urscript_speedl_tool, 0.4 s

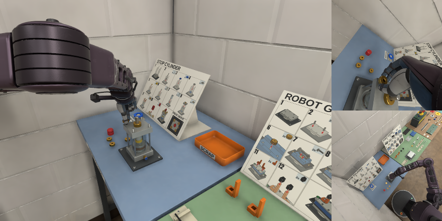R -142 328 607, 8 100 2, -18 -1 98, 13, tips 14 25 104, 20 52 105, 5 49 104, -8 34 49, -18 33 44. Base. Camera 1328, 0 44 90, 100 1 0

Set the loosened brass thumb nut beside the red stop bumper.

speedl(in_tool([-0.001, 0.000, -0.016, 0.01, -0.02, -0.04]), a=5)
rq_move(255)
set_thumb([-0.004, -0.014, 0.006])
set_index([0.002, 0.007, 0.003])
set_middle([-0.001, 0.005, 0.005])
set_ring([-0.002, 0.002, -0.002])
set_little([0.000, 0.000, 0.000])
set_base([0.000, 0.000, 0.000])
